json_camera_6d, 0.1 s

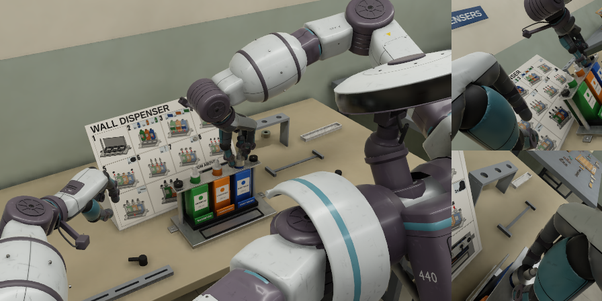R 36 19 1327, 3 85 52, 73 -38 57, 15, tips 22 33 153, 24 81 156, 9 56 79. L -259 122 1075, 20 40 89, -26 90 -35, 4, tips 21 -41 153, 24 -76 155, 8 -54 93. Base. Camera 1671, -2 -85 -52
{"right": {"position": [0.036, 0.019, 1.327], "rotation": [-0.681, -0.365, 0.635, 0.732, -0.377, 0.568], "gripper": 0.015, "thumb": [0.022, 0.033, 0.153], "index": [0.024, 0.081, 0.156], "middle": [0.009, 0.056, 0.079]}, "left": {"position": [-0.259, 0.122, 1.075], "rotation": [0.945, 0.158, -0.285, -0.256, 0.901, -0.350], "gripper": 0.004, "thumb": [0.021, -0.041, 0.153], "index": [0.024, -0.076, 0.155], "middle": [0.008, -0.054, 0.093]}, "base": [0.000, 0.000, 0.000]}

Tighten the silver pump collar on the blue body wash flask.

{"right": {"position": [0.036, 0.021, 1.324], "rotation": [-0.678, -0.362, 0.640, 0.734, -0.378, 0.564], "gripper": 0.000, "thumb": [0.022, 0.041, 0.151], "index": [0.025, 0.067, 0.152], "middle": [0.009, 0.056, 0.079]}, "left": {"position": [-0.259, 0.122, 1.074], "rotation": [0.945, 0.158, -0.285, -0.256, 0.902, -0.348], "gripper": 0.004, "thumb": [0.021, -0.041, 0.153], "index": [0.023, -0.076, 0.155], "middle": [0.008, -0.054, 0.093]}, "base": [0.000, 0.000, 0.000]}
